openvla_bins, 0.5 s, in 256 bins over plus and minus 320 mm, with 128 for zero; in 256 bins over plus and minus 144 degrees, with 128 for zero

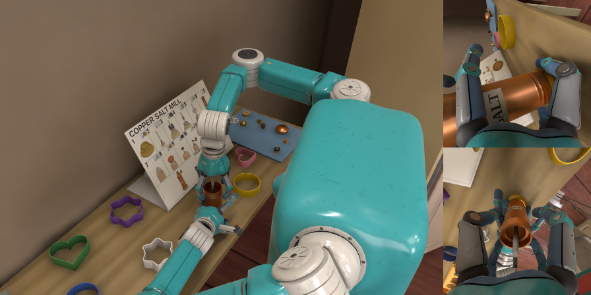R -23 112 1044, -2 78 62, 74 42 -52, 69, tips 0 -41 123, 41 0 123, 0 42 123, -43 0 123. L -17 181 1111, 22 -23 95, 59 80 6, 106, tips 0 46 122, 73 0 123, 0 -73 123, -50 0 123. Base. Camera 1697, 1 -79 -62

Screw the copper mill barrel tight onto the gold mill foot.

128 124 125 128 128 128 149 128 127 128 128 128 128 128 128 128 129 128 128 128 126 126 128 128 128 214 128 128 128 128 128 128 128 128 128 128 128 128 128 128 128
